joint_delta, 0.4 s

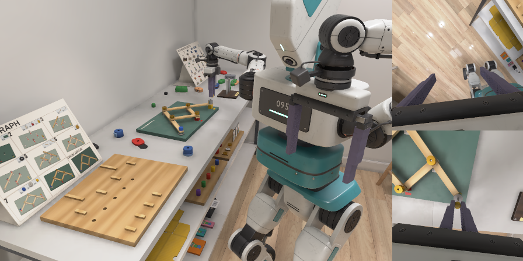R joints 85 142 -83 63 -89 96 -20, -144 -743 885, 0 0 -100, -85 -53 0, 16. L joints -9 138 37 104 -38 94 -143, 349 268 1107, 0 0 -100, 0 -100 0, 128. Torso joints 268. Base. Camera 867 576 1442, -51 -75 -43, -82 57 -2

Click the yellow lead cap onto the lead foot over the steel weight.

R502488496487499496498484 B500500500
